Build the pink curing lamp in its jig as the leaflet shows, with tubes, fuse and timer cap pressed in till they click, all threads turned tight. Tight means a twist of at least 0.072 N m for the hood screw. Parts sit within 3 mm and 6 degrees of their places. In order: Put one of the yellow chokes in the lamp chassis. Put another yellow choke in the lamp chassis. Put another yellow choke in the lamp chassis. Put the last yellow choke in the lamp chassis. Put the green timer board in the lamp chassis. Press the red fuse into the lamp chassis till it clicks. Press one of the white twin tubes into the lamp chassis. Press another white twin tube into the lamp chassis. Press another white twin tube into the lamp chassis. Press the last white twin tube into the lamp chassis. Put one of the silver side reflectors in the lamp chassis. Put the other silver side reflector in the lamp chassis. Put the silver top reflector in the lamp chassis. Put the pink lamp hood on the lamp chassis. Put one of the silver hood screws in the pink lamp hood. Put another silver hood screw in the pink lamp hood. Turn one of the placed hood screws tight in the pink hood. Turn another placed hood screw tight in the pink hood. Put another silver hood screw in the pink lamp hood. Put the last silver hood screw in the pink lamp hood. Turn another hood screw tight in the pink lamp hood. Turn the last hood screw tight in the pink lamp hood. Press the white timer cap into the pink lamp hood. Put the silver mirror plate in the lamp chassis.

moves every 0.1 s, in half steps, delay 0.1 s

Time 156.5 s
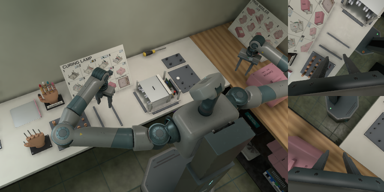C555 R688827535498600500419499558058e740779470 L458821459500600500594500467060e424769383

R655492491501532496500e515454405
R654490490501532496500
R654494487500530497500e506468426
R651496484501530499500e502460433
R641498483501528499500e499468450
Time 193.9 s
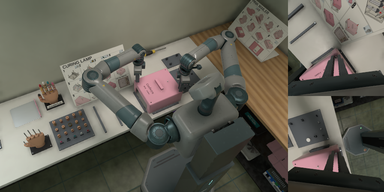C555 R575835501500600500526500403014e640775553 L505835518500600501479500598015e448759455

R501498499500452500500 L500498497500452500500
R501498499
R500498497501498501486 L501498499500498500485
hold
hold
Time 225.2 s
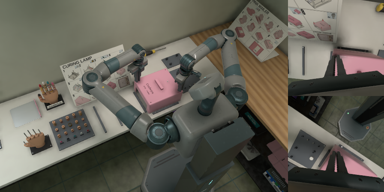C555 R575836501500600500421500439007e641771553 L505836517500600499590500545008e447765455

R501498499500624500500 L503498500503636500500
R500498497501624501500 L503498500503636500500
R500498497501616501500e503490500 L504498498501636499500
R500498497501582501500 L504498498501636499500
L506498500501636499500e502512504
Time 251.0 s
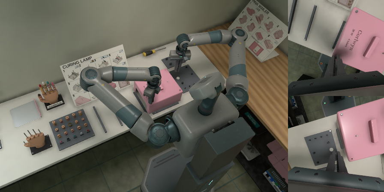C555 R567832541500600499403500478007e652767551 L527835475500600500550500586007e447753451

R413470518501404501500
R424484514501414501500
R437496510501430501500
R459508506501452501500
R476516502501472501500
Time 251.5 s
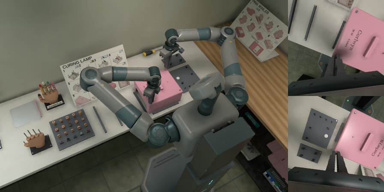C555 R552829544500600499432499427007e636767553 L527835475501600500550500586007e447753451

R490514502
hold
R499500499500498500500
hold
hold
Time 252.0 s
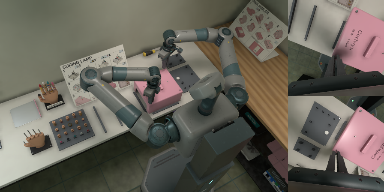C555 R550831544500600500437499423007e635768553 L527835475501600500550500586007e447753451

hold
R504502496
R507504493
R508506491
R508506491501500499500
R507506493
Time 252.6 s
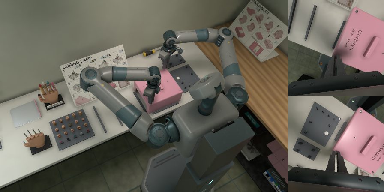C555 R551832543500600500437500423007e636769553 L527835475501600500550500586007e447753451

R507508493
R504508493e500498500
R501510496e497502500
R500510497
R501510499
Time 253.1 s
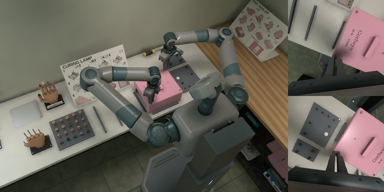C555 R552835542500600500437500423007e636769553 L527835475501600500550500586007e447753451

R501506499
R501498499500500500500
hold
hold
R500498497
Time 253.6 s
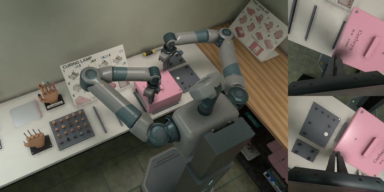C555 R552835543500600500437500423007e636769553 L527835475500600499550500586007e447753451

hold
hold
L500500497
R500500497501508501500 L500500497500508500500
R500500497501544501500 L501500499500544500500
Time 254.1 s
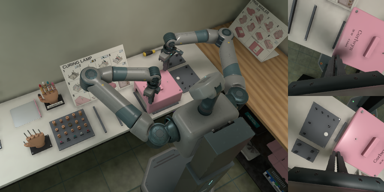C555 R552835543500600500434500424007e636769553 L527835475500600499553500585007e447753451

R500500497500586500500 L501500499500588500500
R501500499500616500500 L501500499501620499500e496522502
R501500499500626500500 L501500499501632499500
R501500499500628500500e496490499 L501500499501634499500
R501500499500630500500 L501500499501636499500
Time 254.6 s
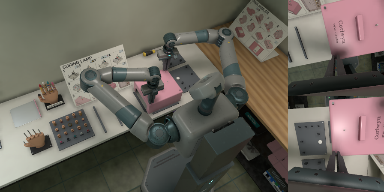C555 R552835542500600500400500500007e636769553 L527835475500600500599500513007e446756452

R501500499500630500500 L501500499501636499500e493522499
R501500499500630500500 L501500499501636499500
R503498497500630500500 L501500499501636499500
R504498498500632500500 L501500499500636500500e496522502
R504498498500632500500 L501500499500636500500
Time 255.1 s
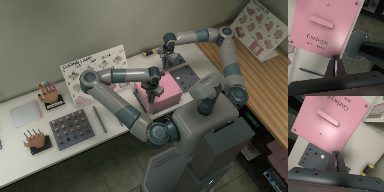C555 R552835543500600500444500583007e636767553 L527835475500600500563499422007e446761452

R504498498500630500500e499488499 L501500499500636500500
R504498496500630500500 L501500499501636499500
R504498496499630499500 L501500499501636499500e494518497
R504498496499630499500 L501500499501636499500
R504498496499630499500 L503500497500636500500
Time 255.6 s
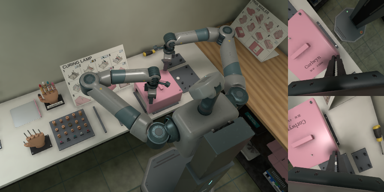C555 R552835543499600500537500593007e637764552 L527835475501600500467500406007e445764452

R504498496499630499500e494484497 L503500497500634500500
R504498496499630499500 L503500497500634500500
R503498494499630499500 L503500497501636499500e496518499
R503498494499630499500 L503500497501636499500
R503498494499630499500 L503500497501636499500
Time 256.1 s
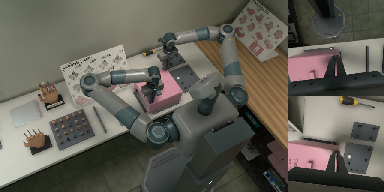C555 R552835543500600500598500521007e636761552 L527835475500600500403500478007e445768453

R503498494499630499500 L503500497501636499500e496520499
R503498494500630500500 L503498497501636499500
R501498493500630500500 L503498497501636499500
R501498493500630500500 L501498496500636500500
R501498493499624499500e494486497 L501498496500628500500e500518500
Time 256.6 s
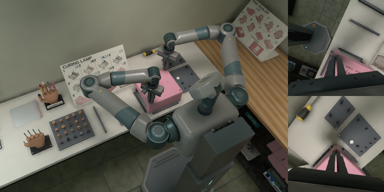C555 R552835543500600501579500439007e636759551 L527835475501600500423501564007e445772454

R501498493499588499500 L500498497500590500500
R500498494500546500510 L500498497500548500510
R500498494500514500508 L500498497500516500508
hold
L501500499
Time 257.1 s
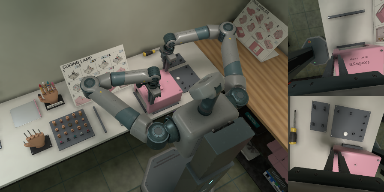C555 R552835542500600501549500413015e636757551 L527835475500600499454501589015e445773454

R501498499500492500500 L501500499500492500500
R501498499500454500500 L501500499500454500500
R501498499500410500500 L501498499500410500500e500492497
R501498499500378500500 L501498499500378500500
R501498499500368500500 L501498499500368500500e497484494
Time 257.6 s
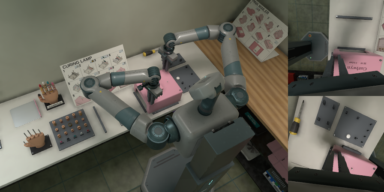C555 R552835543500600500586500449015e636758551 L527835475501600500416501555015e445772454

R500498497500366500500 L501498499499366501500
R500498497500364500500 L500498497499364501500
R500498497500364500500 L501498499499364501500e501482499
R501498499500364500500e499512501 L501498499500364500500
R501498499500364500500 L501498499500364500500
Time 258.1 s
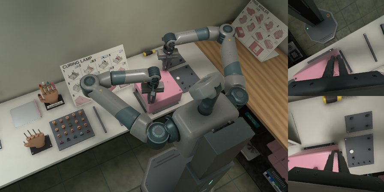C555 R552835542500600500593500537015e636762552 L527835475500600499406500467015e445768453

R501498499500364500500 L500498497500364500500
R500500497500364500500 L500500497500364500500e497488494
R500498497500366500500 L501500499499364501500
R501498499500366500500 L501498499499364501500
R501498499500364500500e499512501 L501498499500366500500e501482496
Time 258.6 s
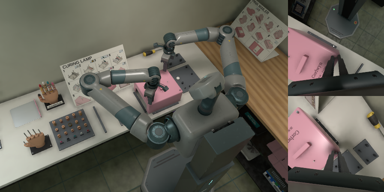C555 R552835542500600500518500598015e636765552 L527835475500600499478499402015e446765453

R501500499500364500500 L501498499500366500500
R501498499500364500500 L500498497500364500500
R500498497500364500500 L500498497500364500500e501486496
R501498499500364500500 L501498499500364500500
R500498497500364500500e496508502 L501498499499364501500e504480498
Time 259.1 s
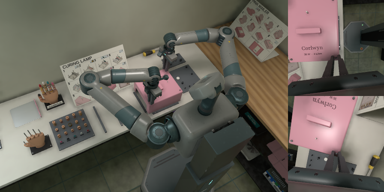C555 R552835542500600500426500567015e636767553 L527835475501600500571499430015e446761452

R501498499500364500500 L501498499499364501500
R501498499500364500500 L501498499499364501500
R501498499500366500500 L500500497500364500500e500486494
R501498499500366500500 L500498497500366500500
R500498497500364500500 L500498497500366500500
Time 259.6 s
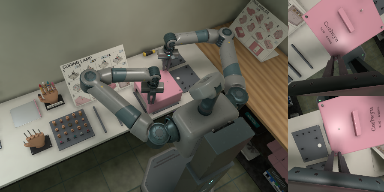C555 R552835543500600500404500473015e637769553 L527835475501600499597499524015e446757451

R500500497500364500500e494506500 L501498499499364501500e504480498
R500500497501364499500 L501498499499364501500
R500498500500364500500 L501498499499364501500
R501498499500372500500 L500500497499372501500e503482497
R501498499500410500500 L500500497499410501500
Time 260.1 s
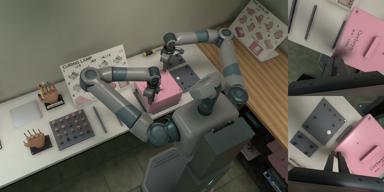C555 R552835542500600499472500404015e636771553 L527835475501600499532500595015e447753451

L501498499500452500500
hold
R500498497500496500485 L501498499500498500485
hold
R500498497500500500500
